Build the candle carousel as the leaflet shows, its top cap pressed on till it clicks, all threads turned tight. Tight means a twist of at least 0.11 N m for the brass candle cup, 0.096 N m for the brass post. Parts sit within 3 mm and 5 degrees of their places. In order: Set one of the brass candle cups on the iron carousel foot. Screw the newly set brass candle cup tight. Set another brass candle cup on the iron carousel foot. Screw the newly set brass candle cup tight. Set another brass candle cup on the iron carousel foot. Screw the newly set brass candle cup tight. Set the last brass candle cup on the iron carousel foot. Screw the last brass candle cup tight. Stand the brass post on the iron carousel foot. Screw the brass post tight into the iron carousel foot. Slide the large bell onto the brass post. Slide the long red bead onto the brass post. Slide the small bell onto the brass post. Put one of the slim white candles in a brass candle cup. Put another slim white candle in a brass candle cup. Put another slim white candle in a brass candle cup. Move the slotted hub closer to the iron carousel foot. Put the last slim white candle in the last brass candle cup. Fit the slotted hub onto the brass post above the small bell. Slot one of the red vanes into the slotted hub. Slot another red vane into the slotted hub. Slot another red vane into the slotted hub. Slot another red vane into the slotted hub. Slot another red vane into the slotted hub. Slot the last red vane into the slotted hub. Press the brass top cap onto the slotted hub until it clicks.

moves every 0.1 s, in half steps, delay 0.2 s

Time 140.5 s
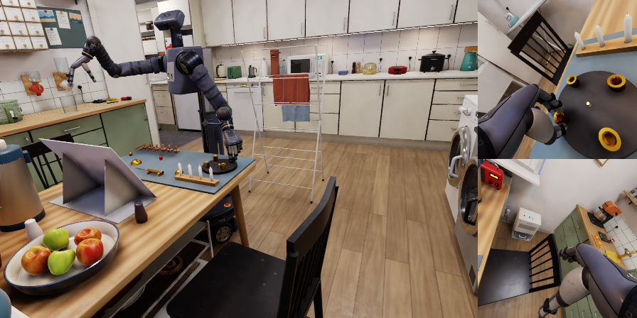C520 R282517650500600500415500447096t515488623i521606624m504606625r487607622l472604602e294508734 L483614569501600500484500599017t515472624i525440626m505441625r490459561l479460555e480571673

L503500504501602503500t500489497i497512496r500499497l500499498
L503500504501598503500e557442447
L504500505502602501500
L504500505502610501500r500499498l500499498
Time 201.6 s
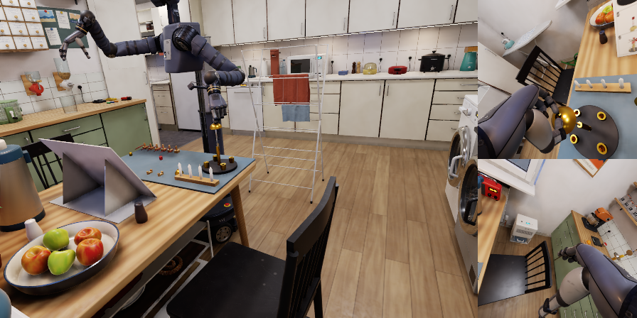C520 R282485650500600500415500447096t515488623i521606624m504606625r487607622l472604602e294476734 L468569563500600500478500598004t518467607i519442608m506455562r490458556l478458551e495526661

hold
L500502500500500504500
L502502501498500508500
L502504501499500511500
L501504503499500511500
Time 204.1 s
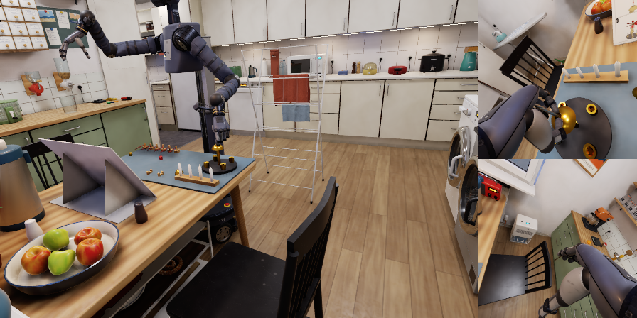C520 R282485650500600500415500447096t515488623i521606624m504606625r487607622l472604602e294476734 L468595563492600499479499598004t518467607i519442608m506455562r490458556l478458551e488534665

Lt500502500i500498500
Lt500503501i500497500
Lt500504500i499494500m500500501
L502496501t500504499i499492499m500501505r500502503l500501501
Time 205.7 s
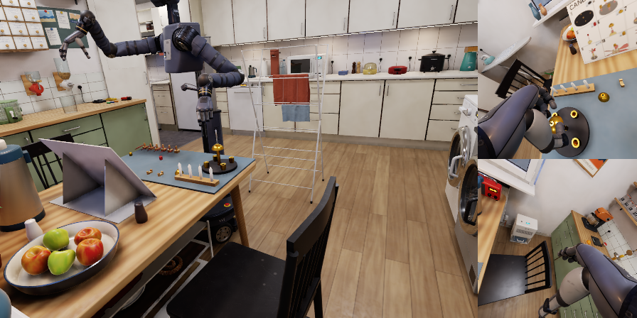C520 R282485651500600500415500447096t515488623i521606624m504606625r487607622l472604602e294476734 L449573573494600501504500600016t518475606i517431608m506457574r490460566l479461560e494527666

L410542544498540499500
L410542544500540500500
L410544544501540498500
L411544545499540497500
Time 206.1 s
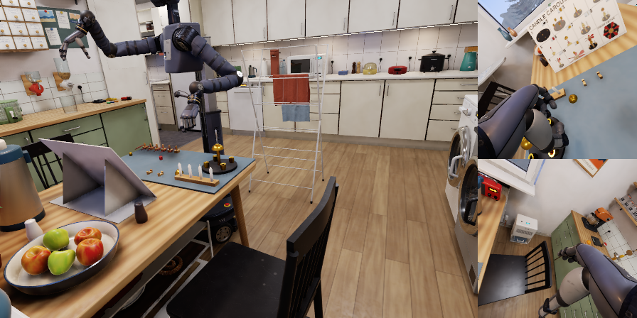C520 R282485651500600500415500447096t515488623i521606624m504606625r487607622l472604602e294476734 L429582583497600501533500595016t518475606i517431608m506457574r490460566l479461560e493529666

L411544545498540499500
L412546543498540499500
L412548543500540500500
L413546541500540500500
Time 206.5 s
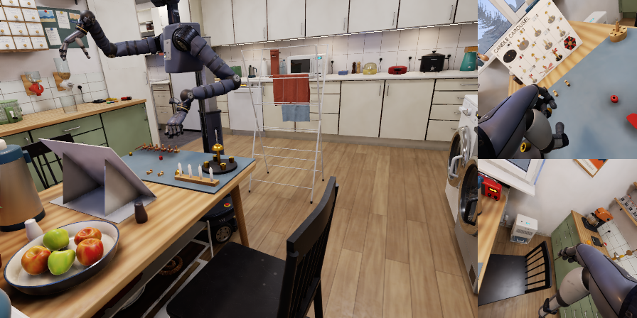C520 R282485650500600500415500447096t515488623i521606624m504606625r487607622l472604602e294476734 L410592593499600501559500581016t518475606i517431608m506457574r490460566l479461560e489533662

L420546540498542499500
L430546536498540499500
L443544528500528500500
L459540521499514502500
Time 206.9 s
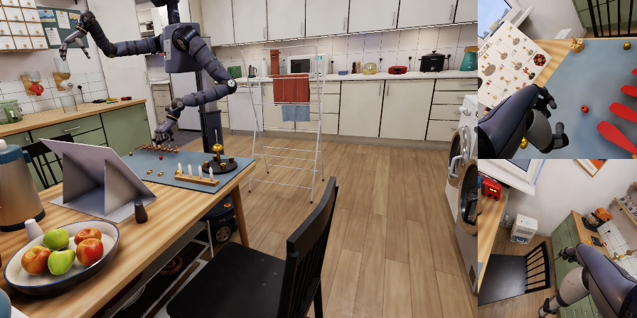C520 R282485650500600500415500447096t515488623i521606624m504606625r487607622l472604602e294476734 L393602602500600500581500559016t518475606i517431608m506457574r490460566l479461560e483537653

L474540513499506502500
L486538508
L495524504
hold
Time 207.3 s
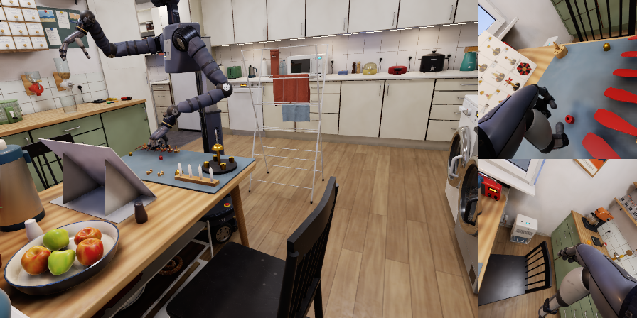C520 R282485651500600500415500447096t515488623i521606624m504606625r487607622l472604602e294476734 L385611606500600499586500551016t518475606i517431608m506457574r490460566l479461560e477541649

hold
hold
L499512497
L499526497
L498534499
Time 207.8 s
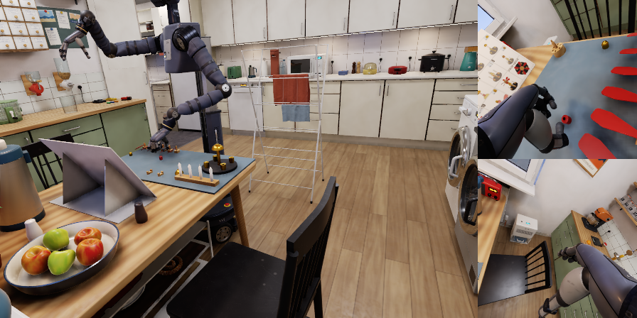C520 R282485650500600500415500447096t515488623i521606624m504606625r487607622l472604602e294476734 L385613606500600500586500551016t518475606i517431608m506457574r490460566l479461560e475542650

L498530499t500496500i500504500
L498522499t500495500i500505500
L500512500i500505500
Li501505500
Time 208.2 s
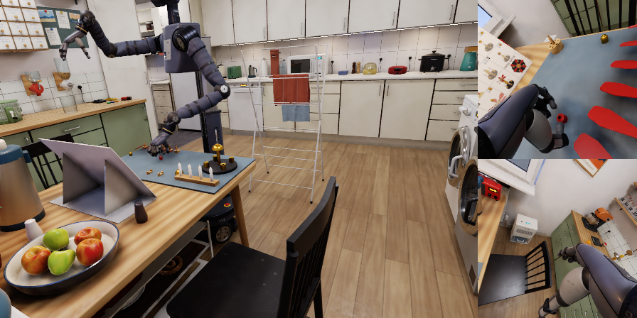C520 R282485650500600500415500447096t515488623i521606624m504606625r487607622l472604602e294476734 L384619606500600500586500551015t518474606i517432608m506457574r490460566l479461560e473543650

Lt500498500i501505500
Lt500498500i501505500
Lt500497500i500505500
Lt500497500i500505500
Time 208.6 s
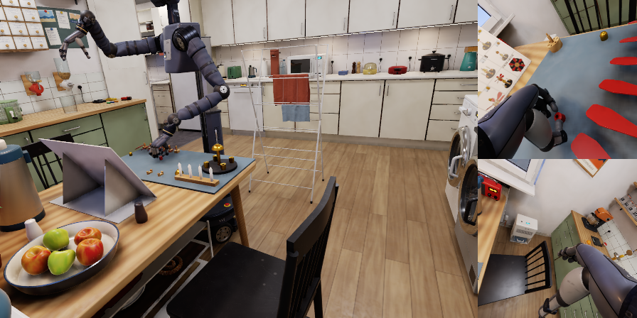C520 R282485651500600500415500447096t515488623i521606624m504606625r487607622l472604602e294476734 L384621606500600500586500551007t518470606i518439608m506457574r490460566l479461560e472544650

Lt500499499i500501499r500500499
Lt501496497i501503497m500500497r500500497l500500498
hold
Lt501495498i501505498m500500497r500500497l501500497
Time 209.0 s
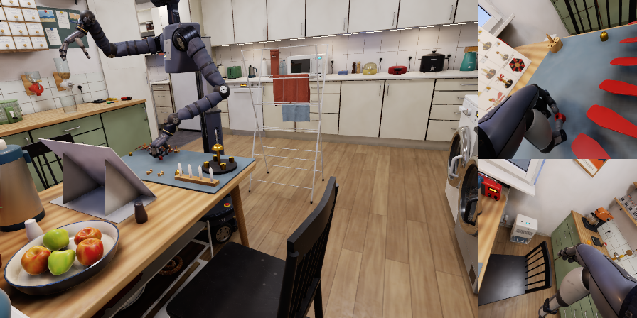C520 R282485651500600500415500447096t515488623i521606624m504606625r487607622l472604602e294476734 L384620606500600500586500551005t517469607i518442608m506457574r490460566l479461560e473544650

Lt500496498i501506498m500500497r500500497
L502496501m500500497r500500497l501499498
L506476497m500500497r500500497l500500498
L517452491500498500500
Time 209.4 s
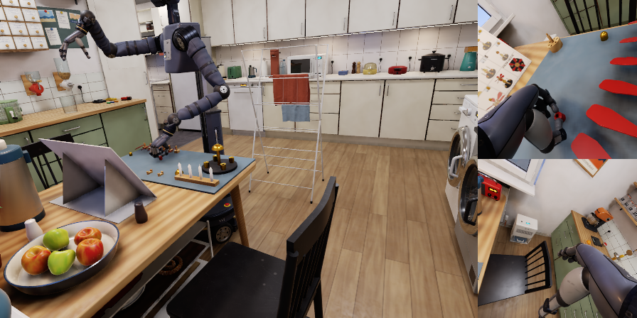C520 R282485651500600500415500447096t515488623i521606624m504606625r487607622l472604602e294476734 L384620606500600500586500551004t518468607i519441608m506456570r490460562l479461557e473544650

L541436479500484500500m500500497r500499497l500500498
L565430470500468500500
L579432464500460500500m500500497r500499498l500499498
L584438460500460500500
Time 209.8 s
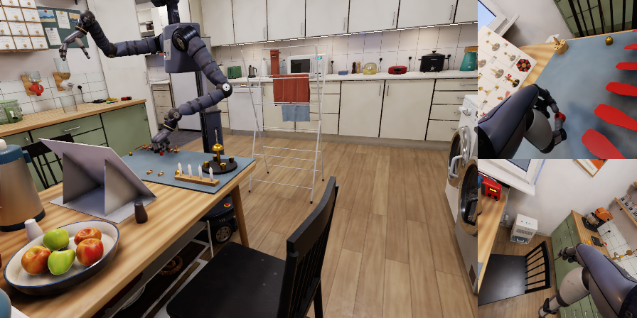C520 R282485650500600500415500447096t515488623i521606624m504606625r487607622l472604602e294476734 L388612603500600499584500555004t518468607i519441608m506456567r490460559l479460554e478541651

L588442457500462500500m500499498r499499498l500499498
L588442457500462500500
L588444457501460498500
L588446457501460498500
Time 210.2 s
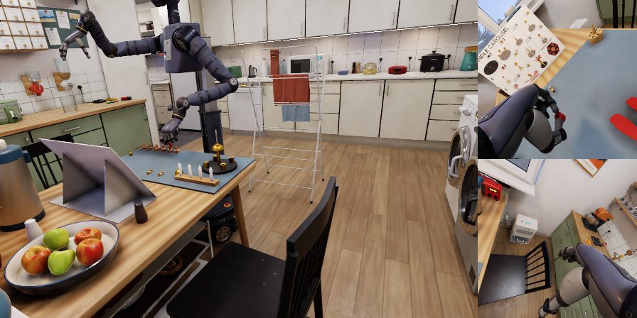C520 R282485651500600500415500447096t515488623i521606624m504606625r487607622l472604602e294476734 L406598595500600500565501576005t518468607i519441608m507456564r490459557l478459552e486535659

L588446457500460500500
L588446457498462499500
L590448456499462497500
L590450456501462498500
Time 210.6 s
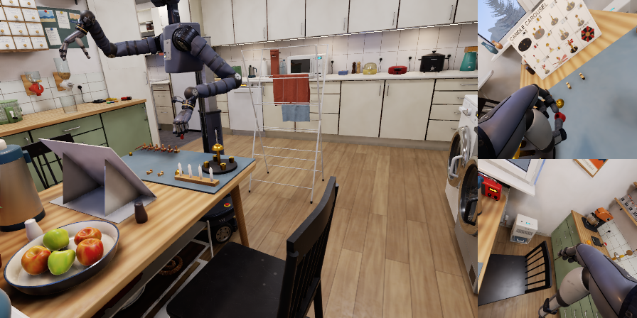C520 R282485651500600500415500447096t515488623i521606624m504606625r487607622l472604602e294476734 L424586585500600500540500592005t518468607i519441608m506455563r490458556l478459551e491531665

L591452455500462500500
L590454454500462500500
L589456455500460500500
L588460457498460499500e505494482
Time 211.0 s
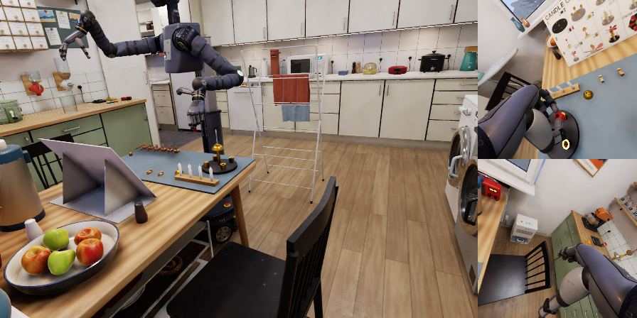C520 R282485650500600500415500447096t515488623i521606624m504606625r487607622l472604602e294476734 L444575576500600500513500599005t518468607i519441608m506455563r490458556l478459551e493528666

L576470462499464497500
L562486470501472498500
L541506479500484500500
L525522489
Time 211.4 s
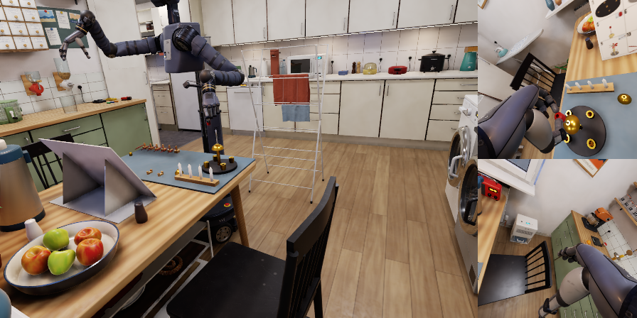C520 R282485651500600500415500447096t515488623i521606624m504606625r487607622l472604602e294476734 L462567566500600500485500599005t518468607i519441608m506455563r490458556l478459551e494527663

L511520497
hold
L500500500
hold
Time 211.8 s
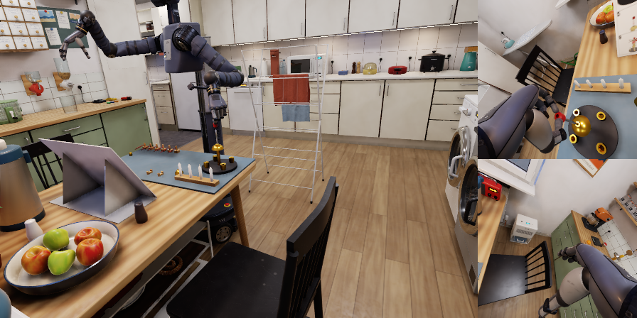C520 R282485650500600500415500447096t515488623i521606624m504606625r487607622l472604602e294476734 L468570563499600500478500598005t518468607i519441608m506455563r490458556l478459551e494528662

hold
L500504500496500503500
L500508500494500506500
L502508501494500506500
L502506501494500506500
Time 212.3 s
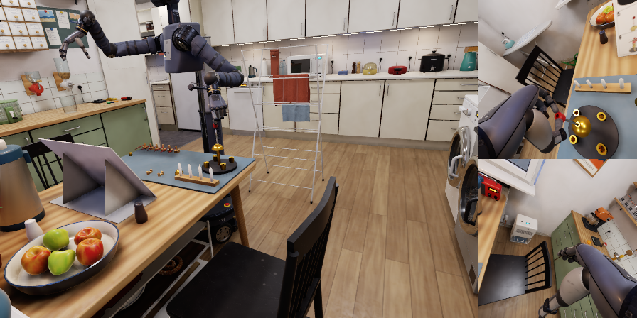C520 R282485650500600500415500447096t515488623i521606624m504606625r487607622l472604602e294476734 L468570563499600499478501598005t518468607i519441608m506455563r490458556l478459551e493529663

L500512500
L499518502
L500520500
L500522500
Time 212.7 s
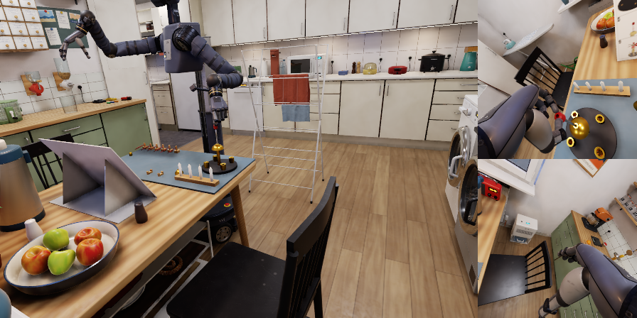C520 R282485651500600500415500447096t515488623i521606624m504606625r487607622l472604602e294476734 L468572563495600496478503597005t518468607i519441608m506455563r490458556l478459551e492530665

L500530500
L500538500
L500546500
L500548500
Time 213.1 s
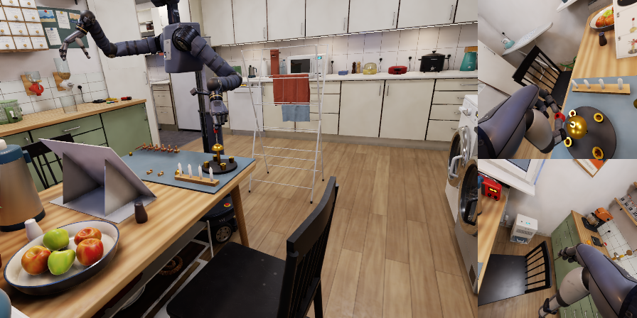C520 R282485651500600500415500447096t515488623i521606624m504606625r487607622l472604602e294476734 L468577563495600496478503598005t518468607i519441608m506455563r490458556l478459551e491531666

L500538500
L500526500
L500520500
L500518500
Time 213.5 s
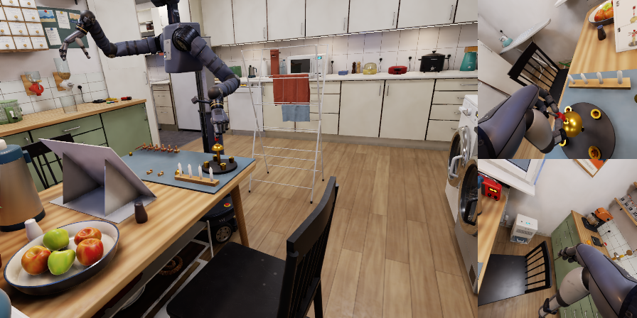C520 R282485650500600500415500447096t515488623i521606624m504606625r487607622l472604602e294476734 L468587563495600496478503597005t518468607i519441608m506455563r490458556l478459551e488534667

hold
L500504500
L500502500
hold
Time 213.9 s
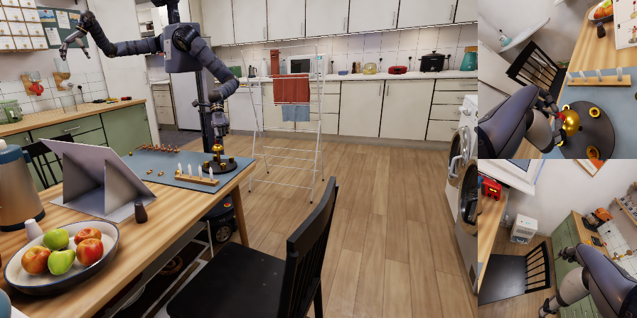C520 R282485651500600500415500447096t515488623i521606624m504606625r487607622l472604602e294476734 L468590563495600496478503597005t518468607i519441608m506455563r490458556l478459551e486535667

Lt500497498i501504498r500499500
L500502500500496500500t500499499i500502499
L500502500500494500500t500501500i500499500r500501500
L500502500502494501500t500503501i500498500r500501500
Lt500504500i500496500
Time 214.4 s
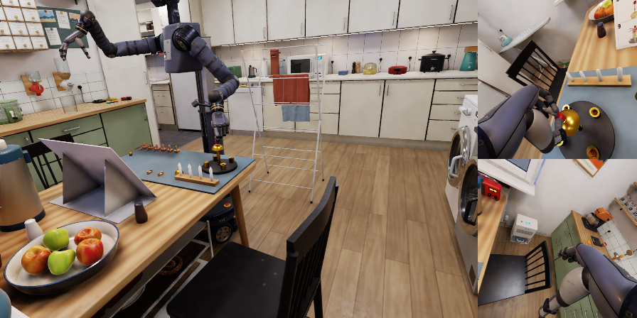C520 R282485651500600500415500447096t515488623i521606624m504606625r487607622l472604602e294476734 L468590563495600495477503597005t518468607i519441608m506455563r490458556l478459551e486535667

L501500498500500500500t500505500i499495500
L500494500t500505501i499493500m500501505r500502502l500500503
L500472500t500503500m500500506r500501506l500501503
L500446500t499501499m500500506r500501505l501502506
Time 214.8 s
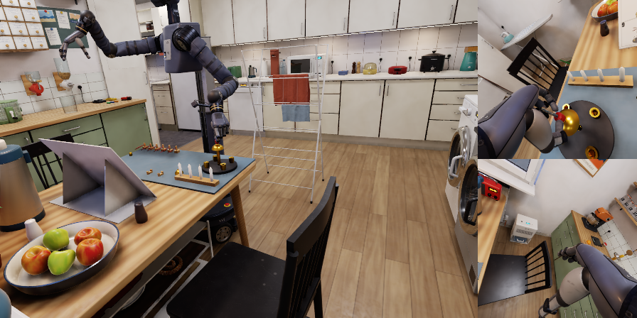C520 R282485650500600500415500447096t515488623i521606624m504606625r487607622l472604602e294476734 L468590563495600496475503597011t518472607i518437608m506455563r490459556l478459551e485536667

L500420500i499499500m500500506e528476495
L493412501500498500500t500499499i500501499m500501505r500500505l501501505e527476488
L460448494501492498500t500496499i500504498m500500502r500499503l500500502
L430498486504484497500t500498500i500501500m500500502r500499503l500500502
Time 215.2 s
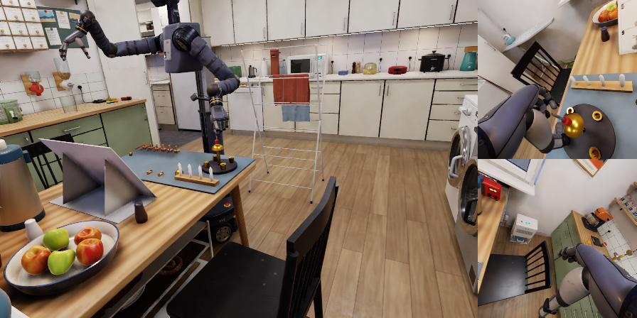C520 R282485650500600500415500447096t515488623i521606624m504606625r487607622l472604602e294476734 L468580563495600496475503597016t517475606i518432608m506456571r490460562l479461557e488533666

L412536481504480497500t500498500i500502500m500500501l500499500
L410554480502480497500t500500501i500499501r500500501l500500501
L411564483502482497500
L415568485503482499500t500501500
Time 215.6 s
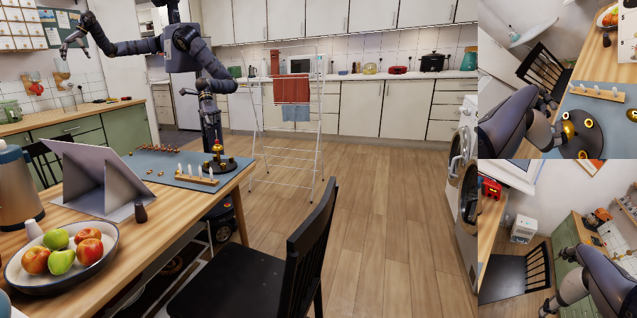C520 R282485651500600500415500447096t515488623i521606624m504606625r487607622l472604602e294476734 L456576561496600496465502594012t517472606i517434607m507457574r490459565l479461559e482539659

L419570485503480499500e417534468
L419568485504480497500e417528468
L424568485502480497500e418524471
L432566487501482498500
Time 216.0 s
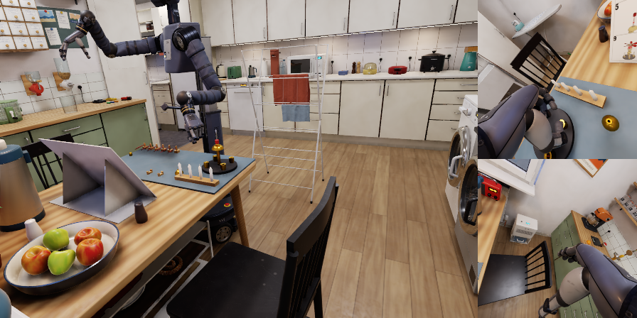C520 R282485651500600500415500447096t515488623i521606624m504606625r487607622l472604602e294476734 L438591558498600498452501588013t517473606i518433608m507457574r490460566l478461560e464548653

L449558490501486498500
L464550494
L480546498500498500500
L491540500
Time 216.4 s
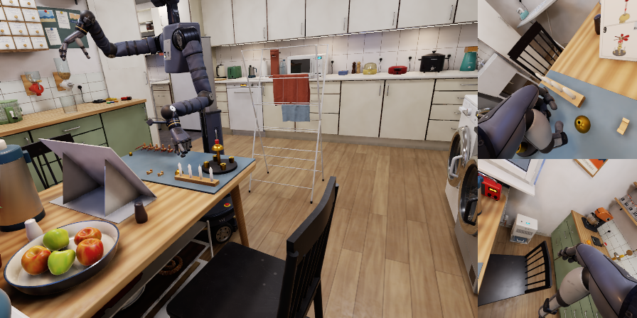C520 R282485650500600500415500447096t515488623i521606624m504606625r487607622l472604602e294476734 L423605555500600500441501581013t517473606i518433608m507457574r490460566l478461560e448552647

L497524498
L498508499
hold
hold
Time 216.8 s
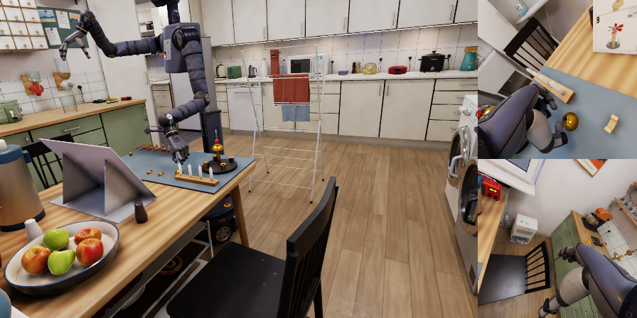C520 R282485650500600500415500447096t515488623i521606624m504606625r487607622l472604602e294476734 L420613555500600500441500581013t517473606i518433608m507457574r490460566l478461560e444552646

hold
hold
L500514500
L500526500
L500532500
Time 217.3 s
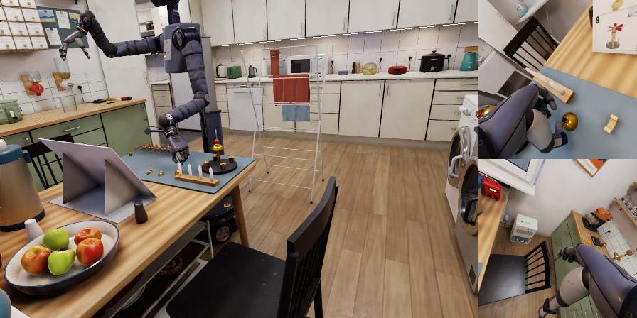C520 R282485651500600500415500447096t515488623i521606624m504606625r487607622l472604602e294476734 L420613555500600500441501581013t517473606i518433608m507457574r490460566l478461560e444552646

L500530500t500496500i500504500
L500520500t500495500i500505500
L500510500i500505500
Li501505500
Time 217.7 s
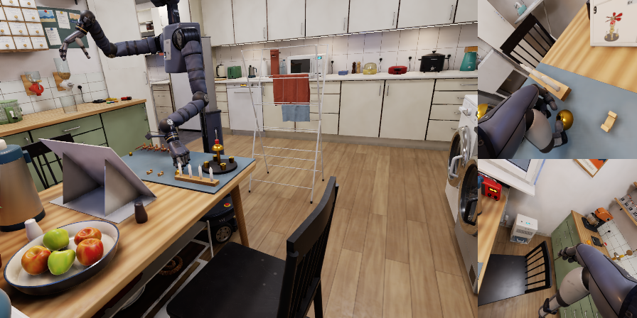C520 R282485650500600500415500447096t515488623i521606624m504606625r487607622l472604602e294476734 L421619555501600500441500581010t517471606i517435608m507457574r490460566l478461560e443552645

Li501505500
L500500500t501498500i501505500
Lt500497500i500505500
Lt500500499i500501499l500500499
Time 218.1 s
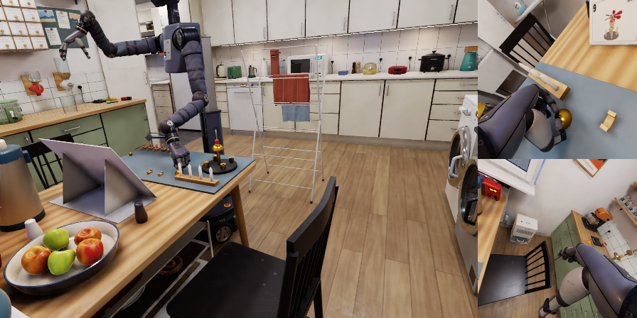C520 R282485651500600500415500447096t515488623i521606624m504606625r487607622l472604602e294476734 L420620555500600500441501581004t517468606i519441608m507457574r490460566l478461560e442552645

Lt501498498i501503497m500500498r500500499l501500498
Lt501496497i501505496m500500497r500500497l501500497
Li501504498m500500497
Lt500496498i501505498m500500497r500500497l501500497
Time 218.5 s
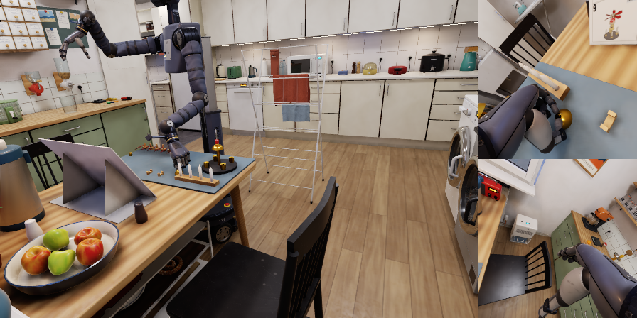C520 R282485650500600500415500447096t515488623i521606624m504606625r487607622l472604602e294476734 L420620555500600500441501581003t518468606i519442608m507457573r490460565l479461559e442552645

Lm500500497r500500497
Lm500500497l501500498
Lm500500497r500500497l500500498
L500496500
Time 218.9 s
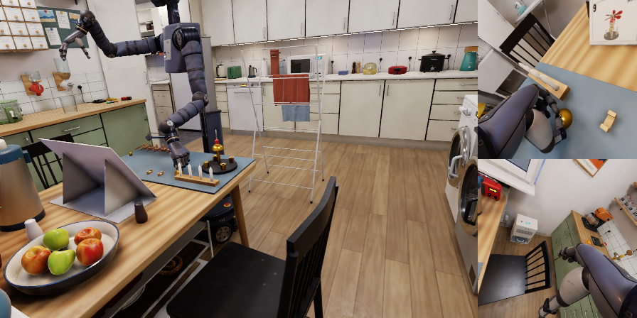C520 R282485651500600500415500447096t515488623i521606624m504606625r487607622l472604602e294476734 L420620555500600500441501581003t518467606i519442608m507456569r490460561l479461555e442552645

L504474500m500500497r500499497l500500498
L512448502
L533424507t499496498i500506497m500500497l500499498e540496515
L552414513m500499498r499499498e554492518
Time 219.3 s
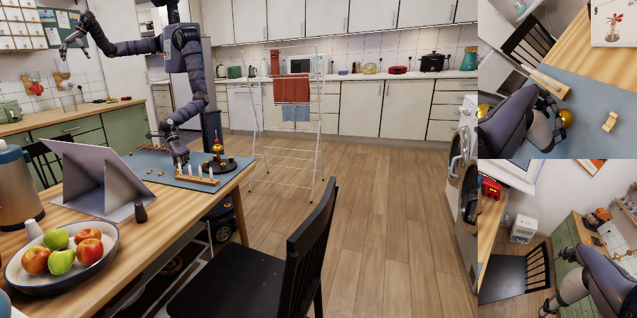C520 R282485650500600500415500447096t515488623i521606624m504606625r487607622l472604602e294476734 L421617554500600500441501580003t518467606i519442608m507456566r490459558l479461553e443552645

L564410513e558490519
L570412514
L572414515r500498499l500499499
L572416515
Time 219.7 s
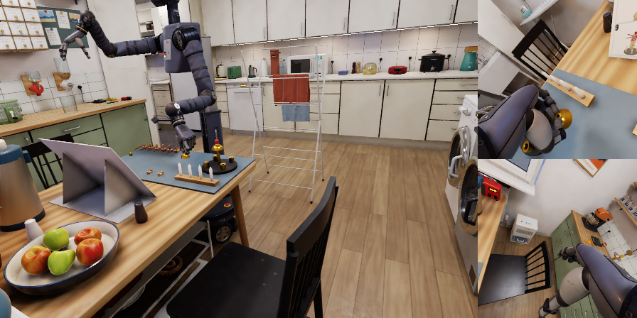C520 R282485651500600500415500447096t515488623i521606624m504606625r487607622l472604602e294476734 L432598557500600499441501580003t518467607i518442608m507456563r490458556l479460552e453551649

L575418514
L576420515
L578424516e554476509
L578428516t500497498i501505498l500499500e552474509
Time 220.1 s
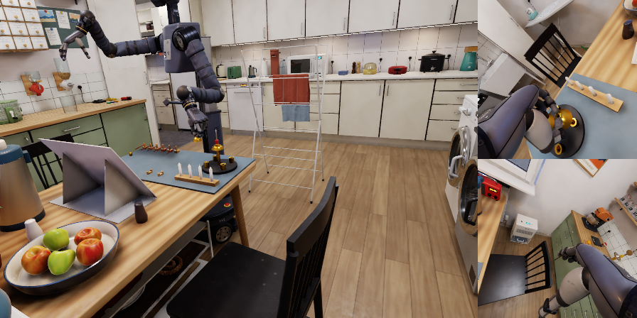C520 R282485650500600500415500447096t515488623i521606624m504606625r487607622l472604602e294476734 L448581560500600499441501581003t517467607i518442608m507455563r490457556l478459551e464548653

L572444515t500499498i501504498m500500501r500501501l500500501e544478511
L561466513m500500503r500501503l501501502e532482516
L541498509t499499499r500501503l501501503
L520524504m500500503r500501503
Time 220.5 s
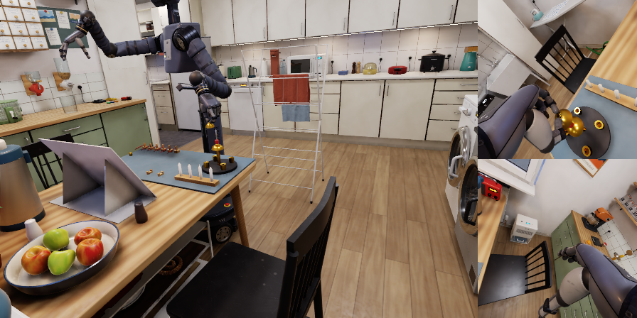C520 R282485651500600500415500447096t515488623i521606624m504606625r487607622l472604602e294476734 L464567563500600499441501581003t518467606i518442608m507455564r490457556l478459551e475543656

L508524502
hold
hold
hold
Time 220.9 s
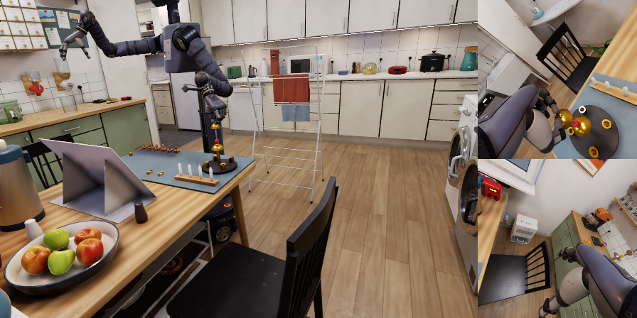C520 R282485650500600500415500447096t515488623i521606624m504606625r487607622l472604602e294476734 L468570563500600500441500581003t517467607i519442608m507456567r490459560l478459554e477542659

hold
L502504501498500503500
L502506501494500506500
L503506502494500506500
L503506502495500504500
L502510501496500503500
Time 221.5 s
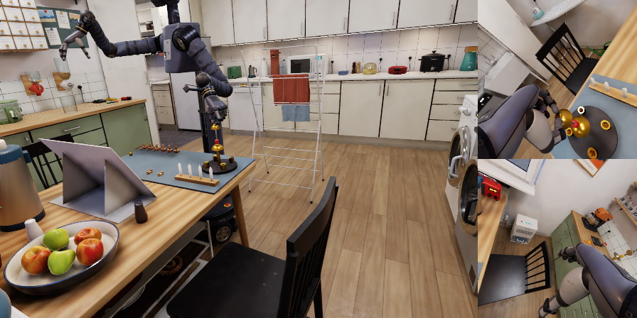C520 R282485650500600500415500447096t515488623i521606624m504606625r487607622l472604602e294476734 L468571564498600497441501581003t517467607i519442608m507456567r490459560l478459554e477542660

L499516502
L497522501
L498526499
L500534500e510494503
